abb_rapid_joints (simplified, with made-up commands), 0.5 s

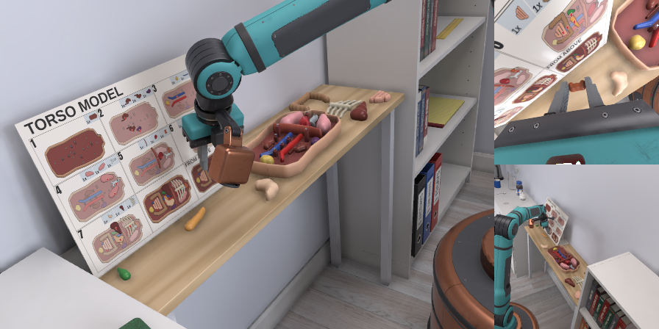R joints -24 13 97 -21 64 -100, 764 237 853, 25 -24 -94, -74 -67 -2, 31. Camera 411 1032 1292, 29 -83 -47, -96 -26 -13
MoveAbsJ [-24.1,12.8,97.0,-20.8,63.9,-99.6], v10, fine, tool0;
g_MoveTo 30.8;

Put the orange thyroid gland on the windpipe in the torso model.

MoveAbsJ [-13.4,6.1,105.3,-20.5,67.3,-88.0], v400, fine, tool0;
g_MoveTo 28.3;
